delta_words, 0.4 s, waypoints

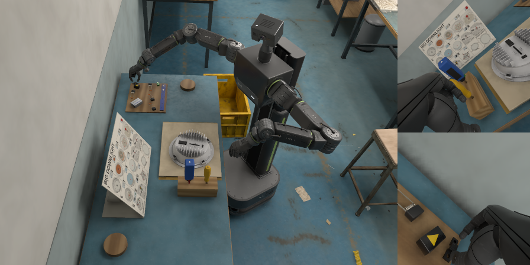R -340 1384 1710, 0 100 0, -100 0 -2, 13, tips 12 21 104, 13 57 106, 5 37 62, -8 34 55, -18 33 50. L 234 1189 966, 0 100 0, 99 0 11, 25, tips 13 -13 105, 13 -65 105, 5 -36 63, -8 -34 55, -18 -33 50. Base. Camera 1410, 4 74 68, 100 -5 0

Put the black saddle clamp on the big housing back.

R down 16 away 1 tipaway 0 open 1t501500500i500500500m500500500r500500499l501501499 L near 1 tipaway 0 open 1t500500500m499500500r500500500l500500500 B500499500
